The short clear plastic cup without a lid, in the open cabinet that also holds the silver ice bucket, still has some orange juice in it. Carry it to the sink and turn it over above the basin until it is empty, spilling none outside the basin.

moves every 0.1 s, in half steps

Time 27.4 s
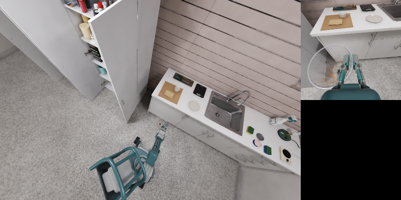C562 R579781321547544577585500448007

B530431501
B530431500
B529430500
B529431500
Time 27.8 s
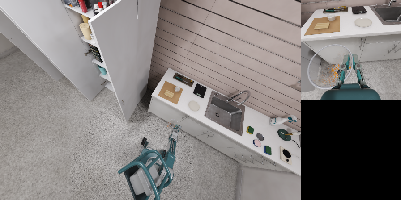C562 R607781318547544577585500448007

B529432500
B529432501
B529433501
B528434500
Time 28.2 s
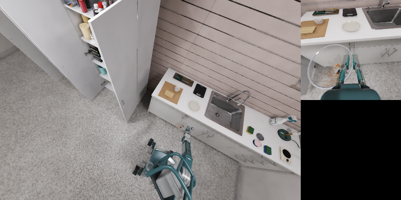C562 R644781314547543577585500448007

B528435500
B527436500
B527437500
B526438501
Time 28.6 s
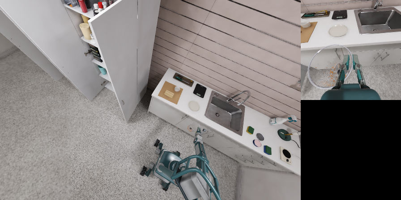C562 R675781311547544577585500448007

B525440501
B524442500
B524445500
B523447500
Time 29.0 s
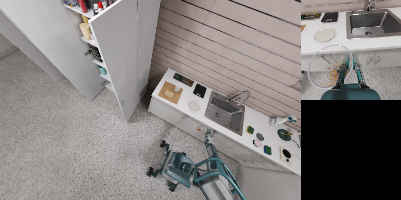C562 R699781308547544577585500448007

B522449500
B521450500
B520453501
B519455501
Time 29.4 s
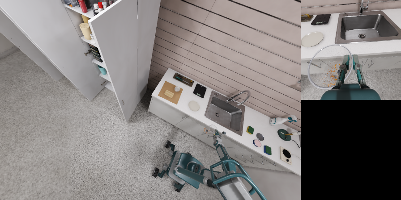C562 R726781305547544577586500448007

B518458500
B517461500
B515464500
B514467500
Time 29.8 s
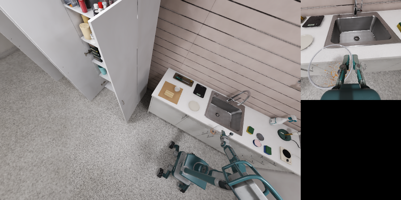C562 R745781303547544577586500448007

B513470500
B512473500
B510476500
B509479500
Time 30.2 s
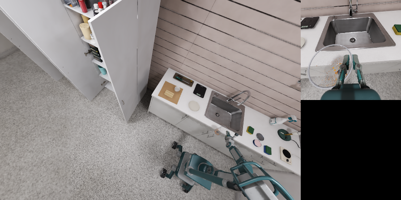C562 R759781302547544577586500448007

B507482500
B506485500
B505489500
B504492500
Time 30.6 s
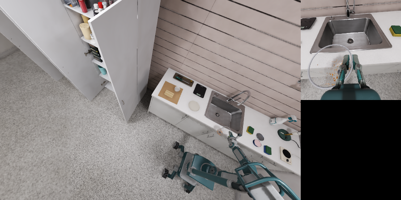C562 R766781301547544577586500448007

B502495500
hold
hold
hold
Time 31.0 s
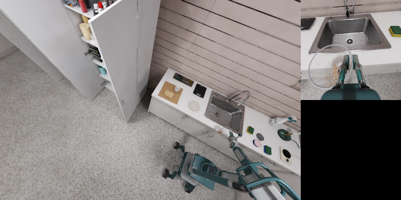C562 R767781300547544577586500448007

hold
hold
hold
hold
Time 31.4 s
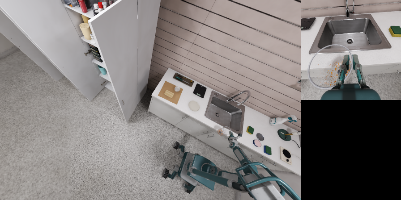C562 R767781301547544577586500448007

hold
hold
hold
hold
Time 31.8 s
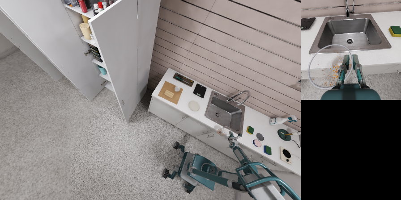C562 R767781301547543577586500448007

hold
hold
hold
hold
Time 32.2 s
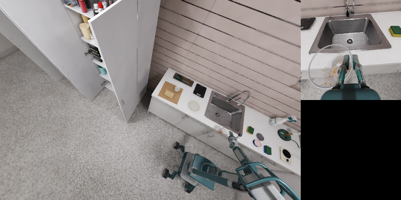C562 R767781301547544577586500448007

hold
hold
hold
hold
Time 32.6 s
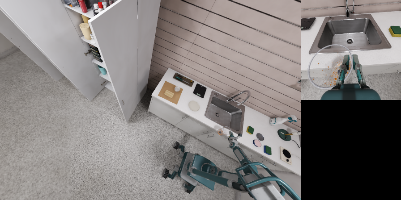C562 R767781301547544577586500448007

hold
hold
hold
hold
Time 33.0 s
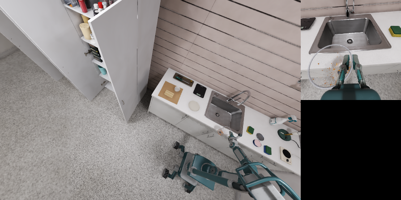C562 R767781301547544577586500448007

hold
hold
hold
hold
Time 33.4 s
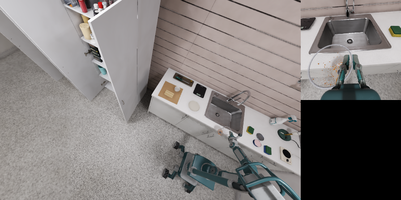C562 R767781301547544577586500448007

hold
hold
hold
hold
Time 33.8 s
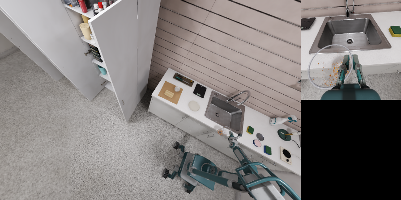C562 R767781301547543577586500448007

hold
hold
hold
hold
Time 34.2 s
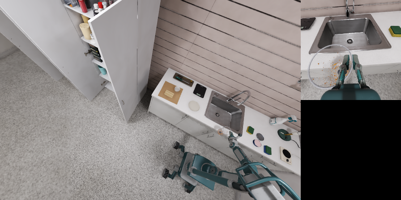C562 R767781301547544577586500448007

hold
hold
hold
hold
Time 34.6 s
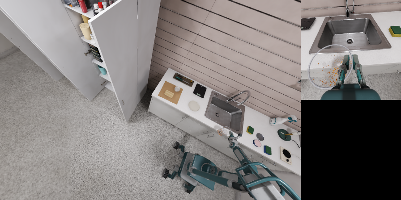C562 R767781301547544577586500448007

hold
hold
hold
hold
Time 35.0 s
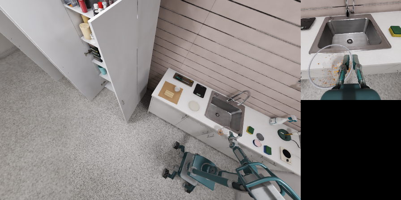C562 R767781301547544577586500448007

hold
hold
hold
hold
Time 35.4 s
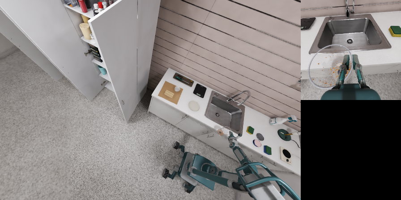C562 R767781301547544577586500448007

hold
hold
hold
hold
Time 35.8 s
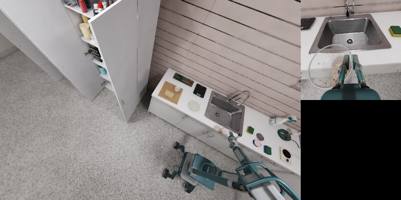C562 R767781301547544577586500448007

hold
hold
hold
hold
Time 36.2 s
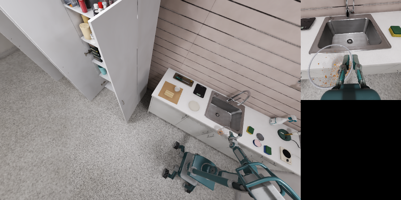C562 R767781301547544577586500448007

hold
hold
hold
hold
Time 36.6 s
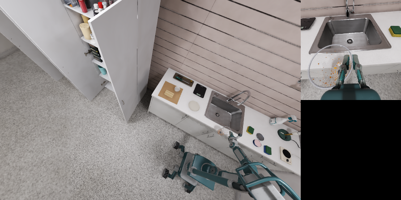C562 R767781301547544577586500448007

hold
hold
hold
hold
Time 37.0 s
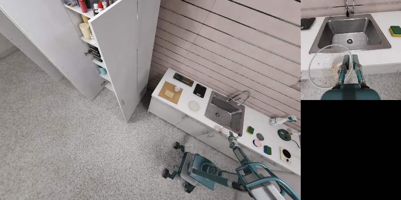C562 R767781301547544577586500448007

hold
hold
hold
hold
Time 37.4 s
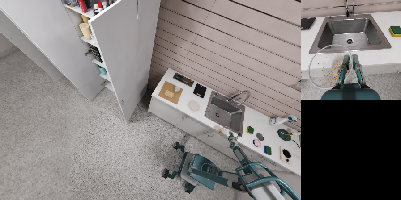C562 R767781301547544577586500448007

hold
hold
hold
hold
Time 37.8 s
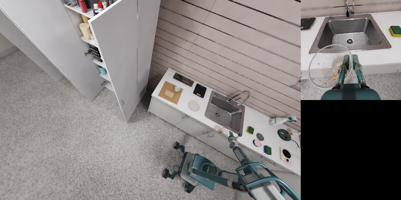C562 R767781301547544577586500448007

hold
hold
R508496507
R520496518502502499500
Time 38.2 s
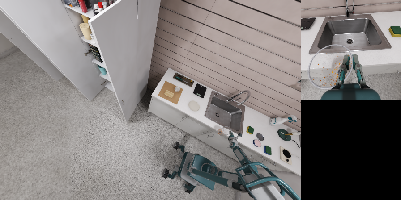C562 R767781301547543577586500448007

R536498537
R549498552503502498500
R562498566504502495500
R570498573504502495500
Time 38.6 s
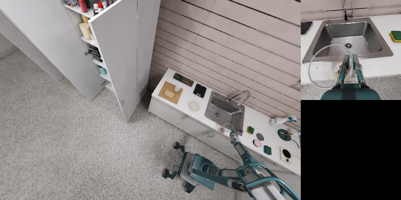C562 R776781311549541577585499447007

R572500576501502495500
R572500576502502492500
R572500576501500490500
R572502576500498488500
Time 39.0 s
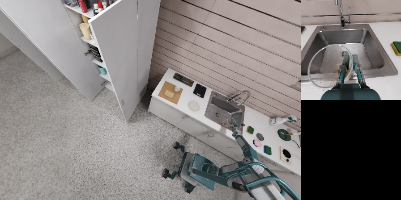C562 R794782330552538577584495446007

R572504576500496484500
R571506574497494479500
R564510567493492472500
R556514560489490465500
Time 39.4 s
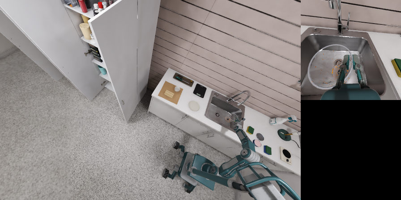C562 R809784347554532578584479450007

R543516546486488460500
R532514535482488457500
R524508525480488454500
R518506519480488454500
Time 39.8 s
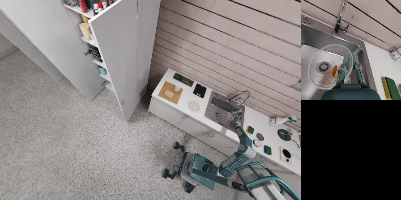C562 R817788356556524579576447462007

R514504513481488456500
R510500508479490457500
R505498504478492455500
R504498502478492455500
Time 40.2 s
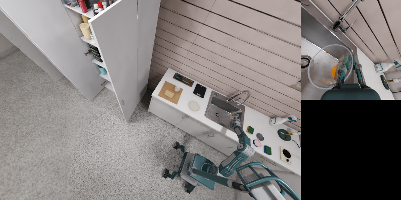C562 R819789359557517580555420478007

R503498501479492457500
R502496499479492457500
R499494498478492455500
R499496498480494454500
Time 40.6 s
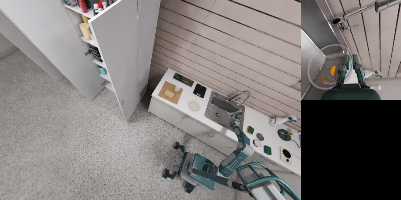C562 R820789359557511581525403495007

R499496498480496454500
R499496498478496455500
R501494497478498455500
R501496497480498454500
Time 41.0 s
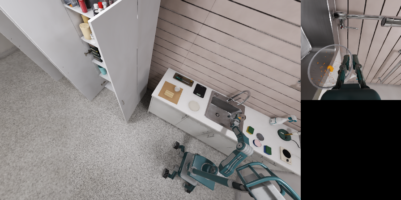C562 R820789359558503581490401511007

R498496497480498454500
R498496497480500454500
R501496497480502454500
R502496499480502454500
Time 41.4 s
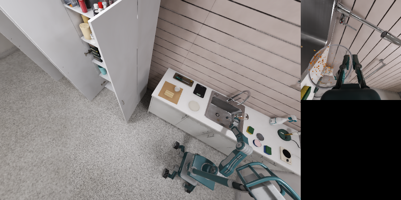C562 R820789359558495582457413526007

R499494498480502454500
R499494498480504454500
R499496498480506454500
R499496498480506454500
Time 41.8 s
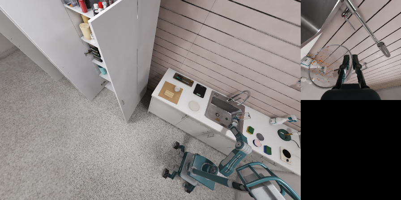C562 R820789359557489581434435537007

R501496497482506457500
R501496497484506461500
R499496498486506469500
R499494498489504477500
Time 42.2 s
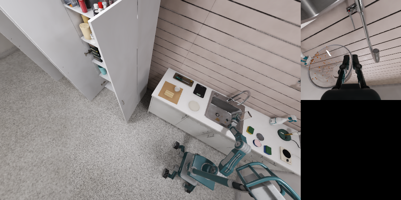C562 R820789359557481580420466549007

R501494497493502483500
R501496497497502490500
hold
hold
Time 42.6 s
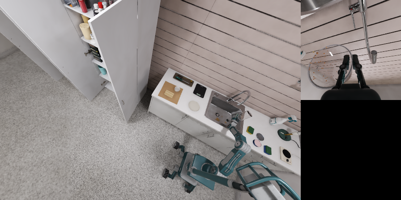C562 R820789359556479580418474551007

hold
R499496498503500505500
R501494497505498513500
R501492497512494528500
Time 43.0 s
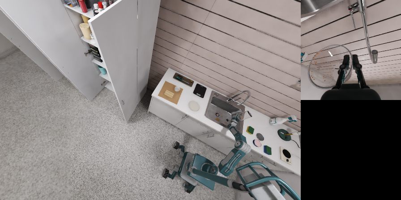C562 R820789359557480580419469550007

R500492496516492539500
R500490496521492548500
R500488496523494556500
R500488496524496558500
